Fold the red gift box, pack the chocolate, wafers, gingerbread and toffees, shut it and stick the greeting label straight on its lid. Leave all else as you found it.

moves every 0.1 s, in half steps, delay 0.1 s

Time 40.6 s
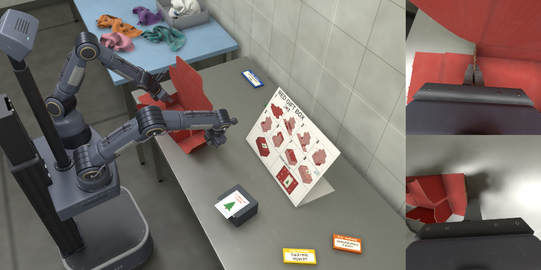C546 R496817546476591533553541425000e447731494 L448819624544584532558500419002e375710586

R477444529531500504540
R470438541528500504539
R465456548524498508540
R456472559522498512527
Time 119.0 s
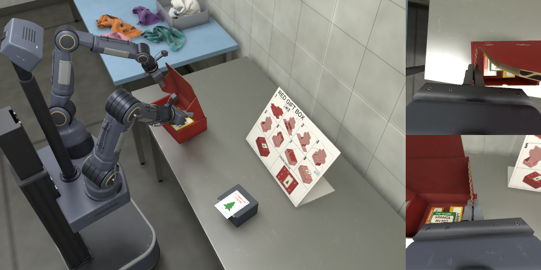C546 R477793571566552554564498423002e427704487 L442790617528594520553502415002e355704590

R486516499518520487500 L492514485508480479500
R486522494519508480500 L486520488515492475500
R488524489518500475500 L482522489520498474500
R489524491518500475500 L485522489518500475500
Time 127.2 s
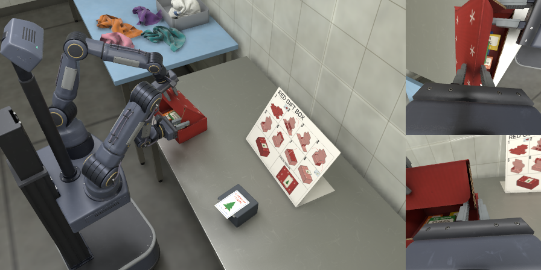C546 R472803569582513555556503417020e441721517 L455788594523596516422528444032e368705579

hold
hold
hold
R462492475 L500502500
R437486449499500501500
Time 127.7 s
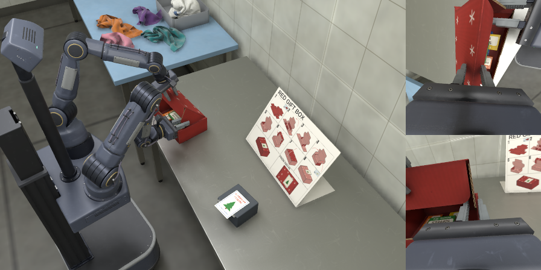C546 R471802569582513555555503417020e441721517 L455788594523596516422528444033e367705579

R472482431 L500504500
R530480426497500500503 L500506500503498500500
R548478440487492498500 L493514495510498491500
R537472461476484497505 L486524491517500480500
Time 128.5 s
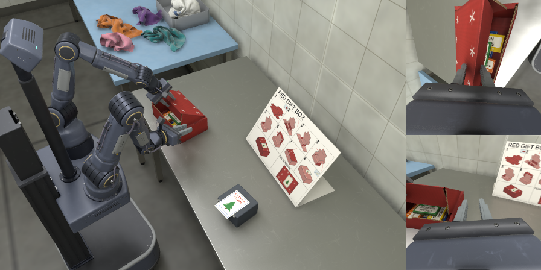C546 R475793549573527563568482429027e430706485 L452794592542586530430551450033e362702573

R525472474466478498500 L486534491520500474500
R522474477469480498500 L488530492517500477527
R515482484480488499500 L490518495511500485500
R505492493492496500500
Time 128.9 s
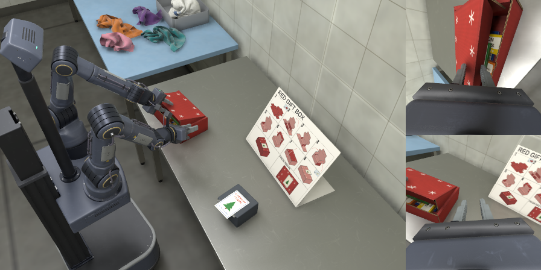C546 R481787543564541566577466446030e416702465 L450801590557572540442570458033e364705546

hold
hold
R497500500
R497500500499500499500 L500500500500500503500
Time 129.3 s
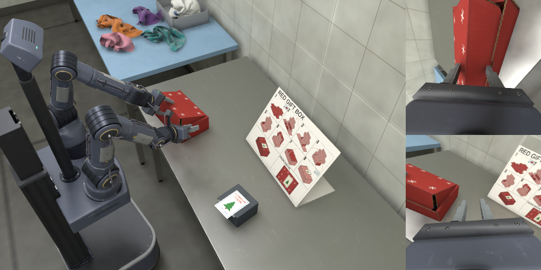C546 R481787543563541565577466447030e415702465 L449801590556572541442570458060e364705545

R497500500489494491500 L496500498492498512500
R497498500477490483500 L492500497483498523500
R499498501473488479500 L489498497477500529500
R497498500471486477500 L486500494476500530500
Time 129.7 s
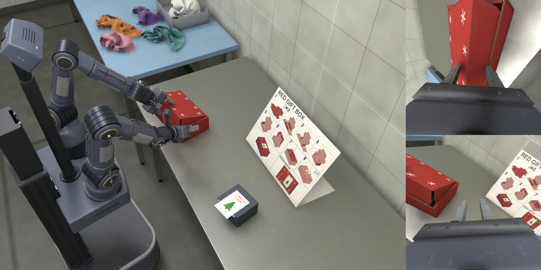C546 R481787543564543564577454455030e415701465 L449801589548580536435559453060e363702559

R497498500470486479500 L485508492477500531500
R497496500473488479500 L485516489477502531500
R497498500473488479500 L486524491476502533500
R499500499471488477500 L488530489476500530500
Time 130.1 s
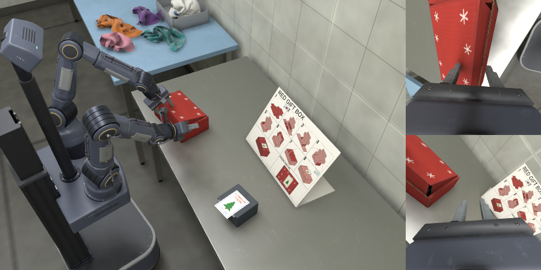C546 R481787543565547560571433476030e413701465 L446804588525595519423531445060e366705578

R500498500471488477500 L490534492480500523500
R499498501470486479500 L493532495486500518500
R497498500470486479500 L494526497491500511500
R497498500473488479500 L496518498
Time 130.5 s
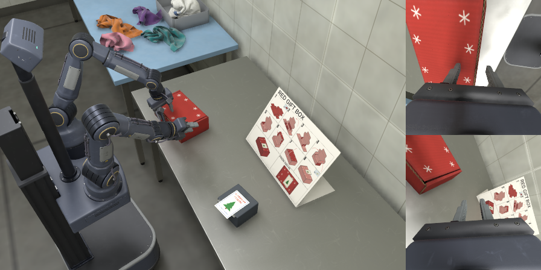C546 R481787543566549556560420498030e413701465 L445810587512599508420515442060e372709583

R497498500471488477500
R497498500471486477500 L497498500
R499498499470486479500 L497464506498500504500
R497500500474488480500 L498430515495500507500
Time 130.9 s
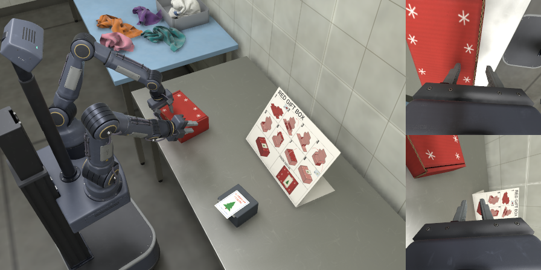C546 R481787543569550552546414521030e413701466 L445808587511599508419513442060e372709583

R497498500484492488500 L498430545495500507500
L498452572495500507500
R499498501499500499500 L497472589494500508500
L497482592494500508500
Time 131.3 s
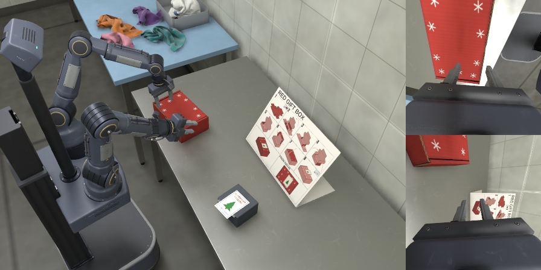C546 R481787543570550551541414529030e413701467 L445797597506600504419508442060e369708587

L497486598494500508500
L497488589495500507500
L496492555
hold
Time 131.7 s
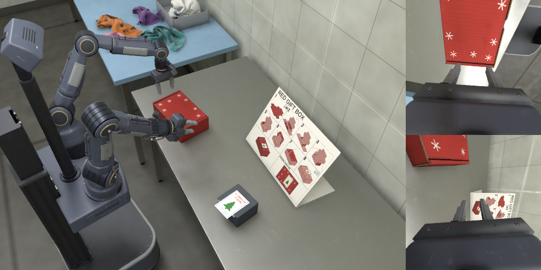C546 R481787544570550551541413529030e413700467 L445795617500600500419500442060e372713596

hold
R499498499
hold
hold
L500498500
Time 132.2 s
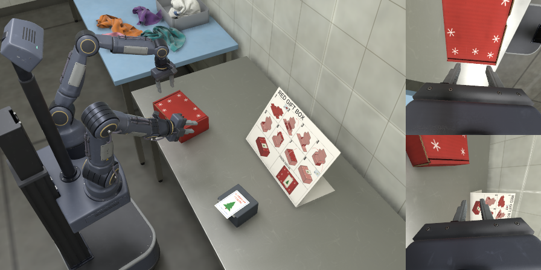C546 R481787543570550551541413529030e413700467 L445795617500600500419501442060e372713596

hold
hold
L499500499
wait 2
B498502495
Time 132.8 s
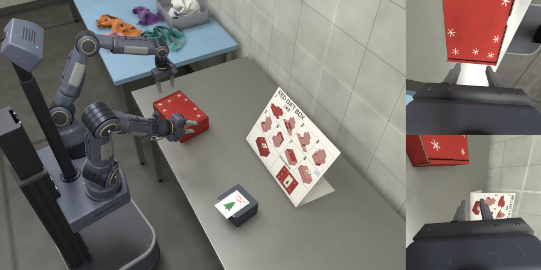C546 R481787543570550551541413529030e413700467 L445795617500600500419501442060e372714596

B492508481
B485516463
B480522450
B479523447
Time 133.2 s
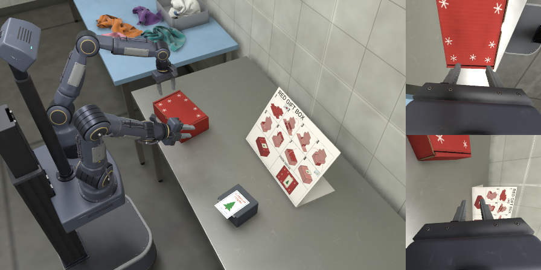C546 R477787535574550545543413526030e406701465 L446795611500600500415501448060e372713596

B482519455
B489512472
hold
hold
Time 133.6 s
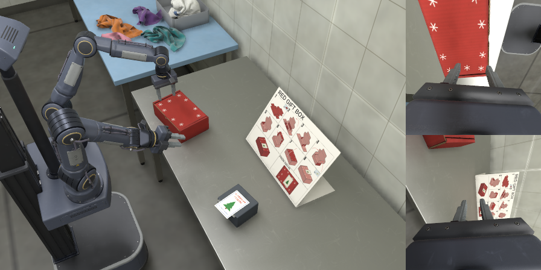C546 R469787523578550537545413521030e388700461 L447794602501600500409501458060e372714595

hold
hold
hold
hold
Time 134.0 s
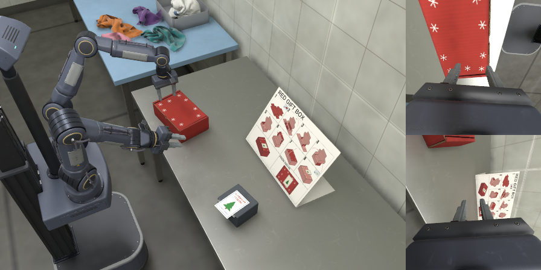C546 R469787523578550537545413521030e388700461 L447795602501600500409501458060e372714595

hold
R510498469502498496500
R521498437505496493500
R525500421505496493500
R524500425505494493500
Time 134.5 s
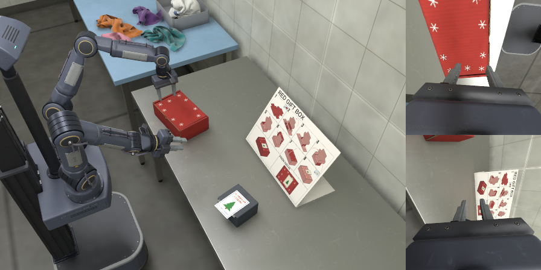C546 R472787517579547539543412521030e387701458 L447795602501600500409501458060e372714595

R523500428505494493500
R523500428505494493500
R528498418505494490500
R528500415505494490500
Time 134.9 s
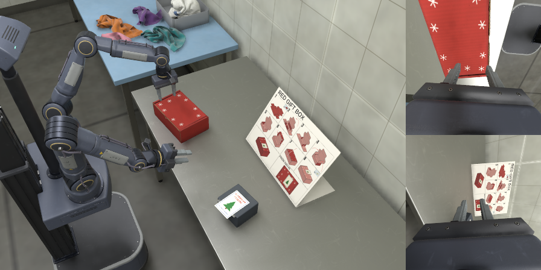C546 R478787498580541544537409519030e386702455 L447795602501600500409501458060e372714595

R531500407505494490500e537506505
R533502400505492490500e549512504
R535502398508492490500
R533500400508492490500
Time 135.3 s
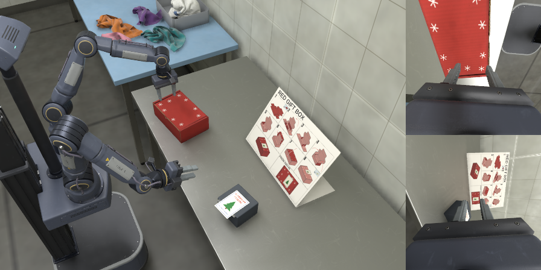C546 R484787481580535548530406517030e392703455 L447795602501600500409501458060e372713595

R533500400506494489500
R533502397506494489500
R535506398506492489500
R531516407506492489500
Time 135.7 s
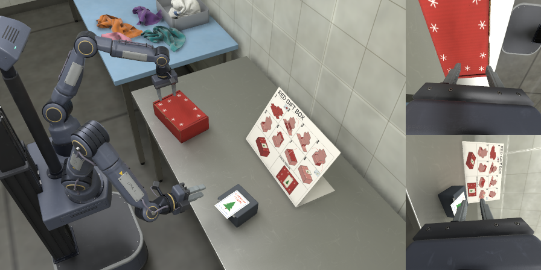C546 R492788459580526554523404514030e408709455 L447795602501600500409501458060e372714595

R522548432506494489500
R512568462506496489500
R505548485
R500514497
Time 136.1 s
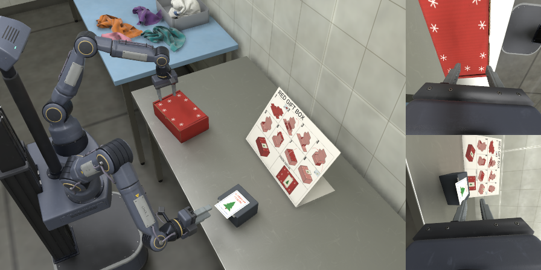C546 R497797444578518560515402511030e424724448 L447795602501600500409501458060e372714595

R496496501499500499500
hold
hold
R515516519
